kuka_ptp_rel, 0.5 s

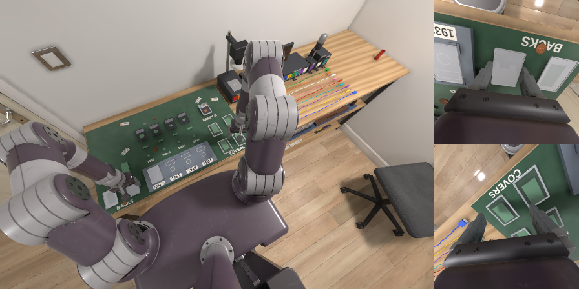R joints 28 30 43 101 1 6 -2, 332 -330 881, 0 0 -100, 46 89 0, 94. L joints 13 41 42 98 -9 -1 -4, 350 255 832, 1 0 -100, 0 100 0, 58. Torso joints 798. Base. Head -27 63. Camera -2 -29 1653, 40 -21 -89, -46 -89 0

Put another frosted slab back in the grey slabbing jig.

R: PTP_REL {A1 0.04, A2 0.33, A3 -1.62, A4 1.37, A5 0.12, A6 -0.08, A7 -0.16}
L: PTP_REL {A1 -6.08, A2 -5.49, A3 -0.70, A4 4.64, A5 3.11, A6 1.54, A7 2.97}
L: GRIP(55.8)
SET_torso({t1 -3.2})
